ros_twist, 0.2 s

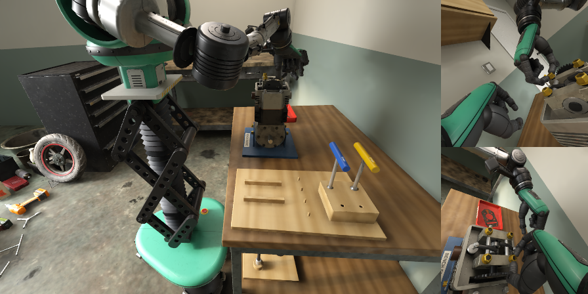R 458 78 1046, 3 2 -100, 53 85 3, 3, tips 17 33 106, 18 59 108, 6 44 66, -10 41 59, -21 41 54. L 536 156 1044, 31 -50 -81, -37 72 -59, 7, tips 15 -32 124, 15 -62 125, 6 -44 74, -10 -40 66, -22 -39 60. Base. Camera 313 -736 1242, -11 85 -51, 99 9 -6

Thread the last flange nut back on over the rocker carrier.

right_twist: {linear: {x: -0.005, y: -0.008, z: -0.006}, angular: {x: 0.00, y: 0.00, z: -1.98}}
right_gripper: {position: 0.000}
right_thumb: {thumb_x: 0.000, thumb_y: 0.000, thumb_z: 0.000}
right_index: {index_x: 0.000, index_y: 0.000, index_z: 0.000}
right_middle: {middle_x: 0.000, middle_y: 0.000, middle_z: -0.005}
right_ring: {ring_x: 0.000, ring_y: 0.003, ring_z: -0.008}
right_little: {little_x: -0.001, little_y: -0.001, little_z: -0.007}
left_twist: {linear: {x: 0.000, y: 0.000, z: 0.000}, angular: {x: 0.00, y: 0.00, z: 0.00}}
left_gripper: {position: 0.007}
left_thumb: {thumb_x: 0.000, thumb_y: 0.000, thumb_z: 0.000}
left_index: {index_x: 0.000, index_y: 0.000, index_z: 0.000}
left_middle: {middle_x: 0.000, middle_y: 0.000, middle_z: 0.000}
left_ring: {ring_x: 0.000, ring_y: 0.000, ring_z: 0.000}
left_little: {little_x: 0.000, little_y: 0.000, little_z: 0.000}
cmd_vel: {linear: {x: 0.000, y: 0.000}, angular: {z: 0.00}}
